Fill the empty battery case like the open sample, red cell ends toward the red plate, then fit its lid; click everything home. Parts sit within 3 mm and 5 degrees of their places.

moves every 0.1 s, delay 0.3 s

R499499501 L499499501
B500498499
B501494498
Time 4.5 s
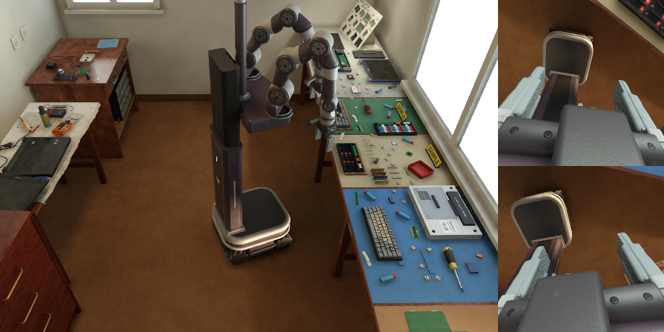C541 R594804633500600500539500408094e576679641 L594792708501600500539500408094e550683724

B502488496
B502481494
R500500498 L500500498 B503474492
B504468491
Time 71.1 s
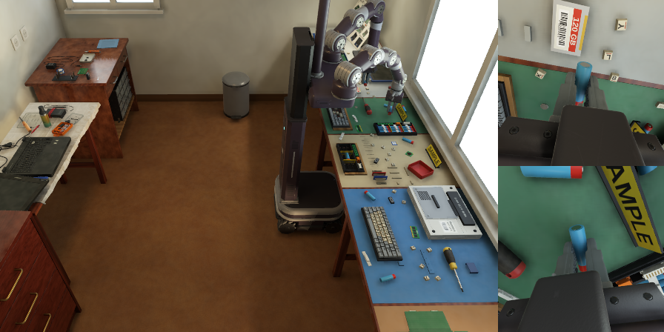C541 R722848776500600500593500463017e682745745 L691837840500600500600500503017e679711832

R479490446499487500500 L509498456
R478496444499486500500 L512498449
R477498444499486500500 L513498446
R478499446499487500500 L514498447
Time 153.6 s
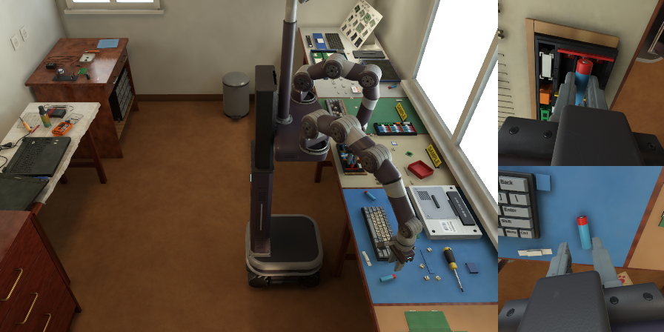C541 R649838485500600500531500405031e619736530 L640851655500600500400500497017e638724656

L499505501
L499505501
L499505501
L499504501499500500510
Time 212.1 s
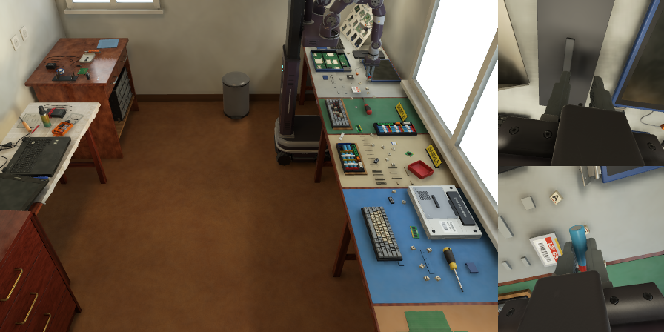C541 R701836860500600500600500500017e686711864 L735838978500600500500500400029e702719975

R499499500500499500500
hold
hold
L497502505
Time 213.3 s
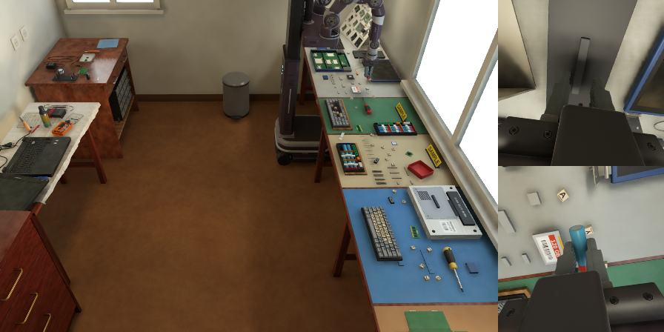C541 R699837860500600500600500503017e686711864 L732845984500600500500500400029e703724980

hold
hold
hold
hold
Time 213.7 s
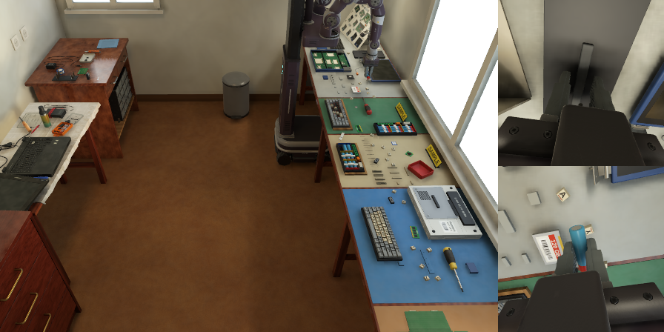C541 R699837860500600500600500503017e686711863 L732852984500600500500500400029e704730980

L499504500
L499508500500499500500
L499507500
L499503500500500500470
hold
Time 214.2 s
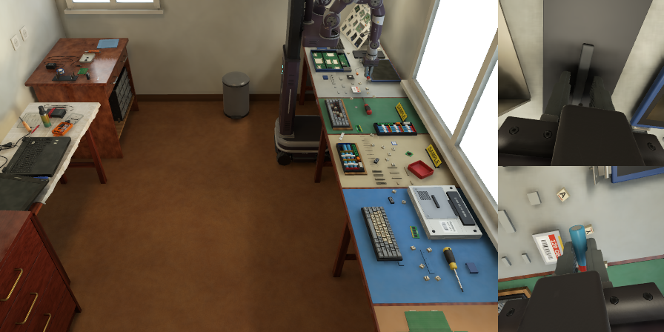C541 R699836860500600500600500503017e686711863 L732853984500600500500500400029e704731980

hold
hold
R499499501 L500497500
R501499508 L500490500
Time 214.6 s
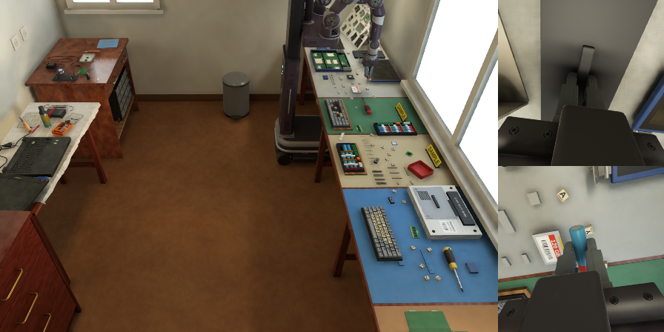C541 R699836860500600500600500503017e686711863 L732854984500600500501500400013e704733980

R504499518 L499479500
R508499534 L497463502500503500500
R512499547 L494450504500509500500
R515499556 L485452511499523500500
R515499560501500500500 L475462518499538500500
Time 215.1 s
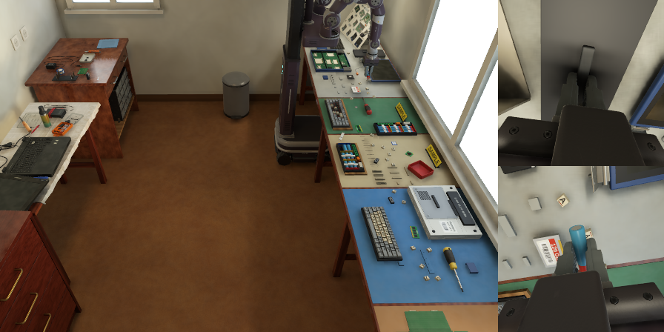C541 R700837863500600500600500503017e686711866 L732850984500600500501500400013e704729980

R515499561 L470477522500546501500
R516499560 L469488523500548501500
R516499558 L469495522500548500500
R514499554 L470498522500548500500
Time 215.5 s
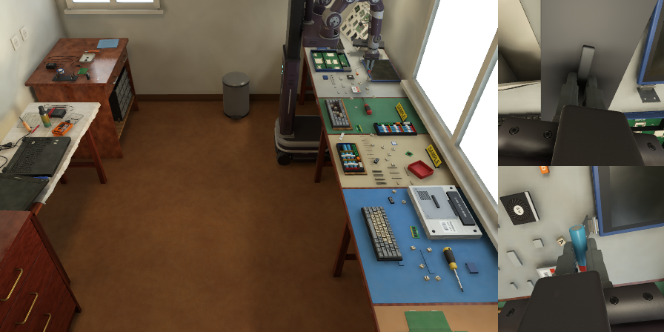C541 R707837885500600499600500503017e688712884 L726832988501600499469500405013e697711983

R510499541 L470499521500546500500
R506500526 L472499519500543500500
R502499513 L478499514501533500500
L486499509501522500500
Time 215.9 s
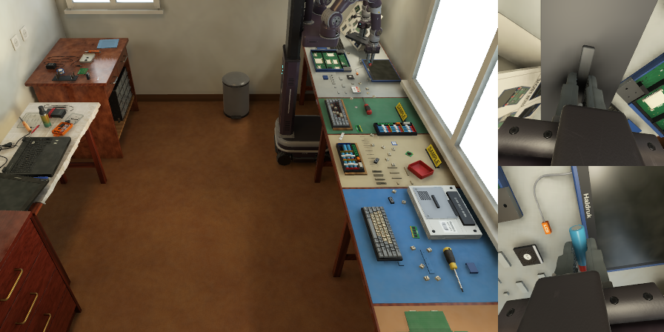C541 R714836909500600499600500503017e687715900 L714829998500600499415500447013e692706991

R500499499 L493499504500511500500
hold
hold
hold
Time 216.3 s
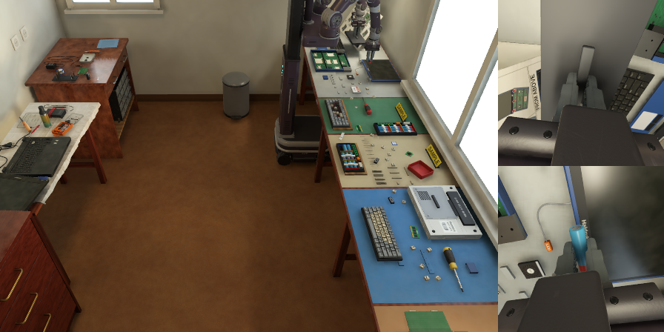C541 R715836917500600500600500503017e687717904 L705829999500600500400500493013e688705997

hold
hold
L499498498
R499499498 L499498497
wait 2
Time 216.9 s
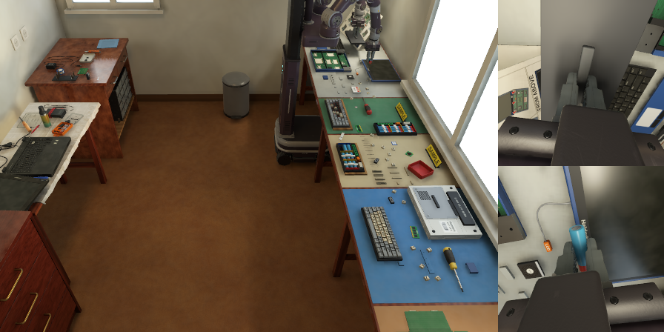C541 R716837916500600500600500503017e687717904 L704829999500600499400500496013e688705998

hold
B497499500
B488497500
B475494500
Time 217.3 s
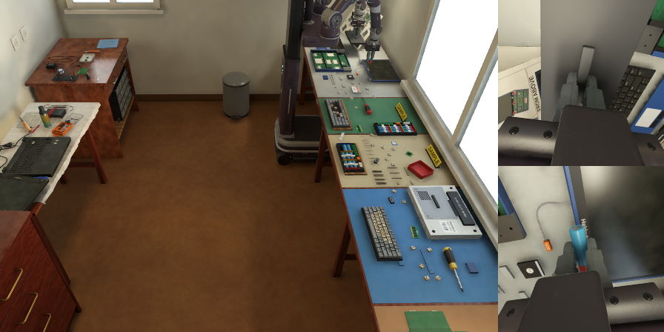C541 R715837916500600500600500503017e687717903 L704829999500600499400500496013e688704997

B462491500
B451489500
B444487500
B439485500
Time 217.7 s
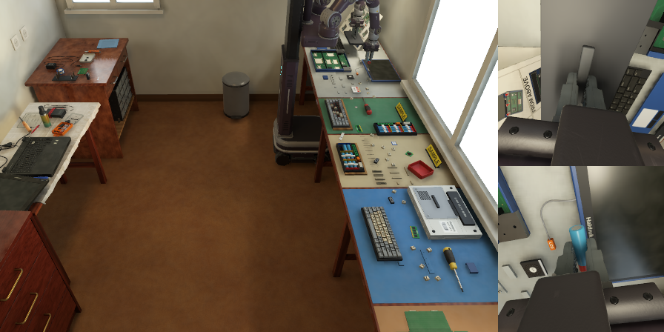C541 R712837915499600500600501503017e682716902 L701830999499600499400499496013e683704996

B437485501
B439485501
B444486500
B451488500
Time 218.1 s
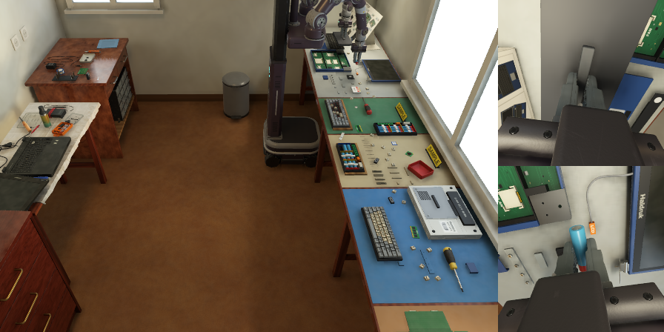C541 R688836909500600500600500503017e659716896 L676829997500600499400500496013e660704990

B461491500
B474494500
B487497500
R503501500 B496498500
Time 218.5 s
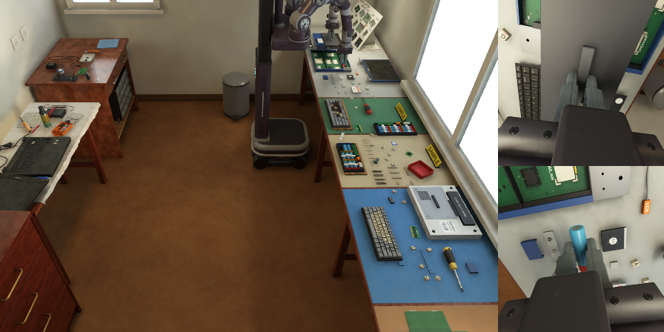C541 R664836903500600500600500503017e636717890 L652829991500600499400500496013e636705984

B500494500
B500488500
B498482500
B497477500
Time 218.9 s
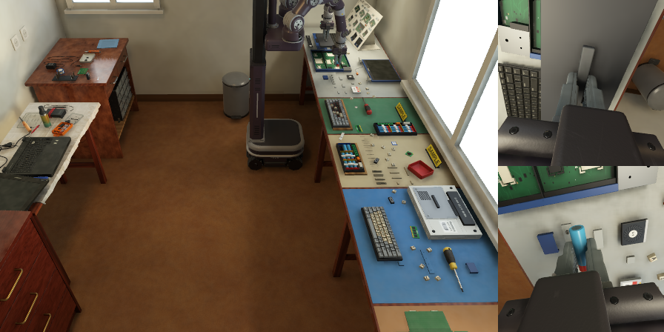C541 R656836901500600500600500503017e628717888 L645829989500600499400500496013e629705982

B497471500
B496465500
B496460500
B495456500
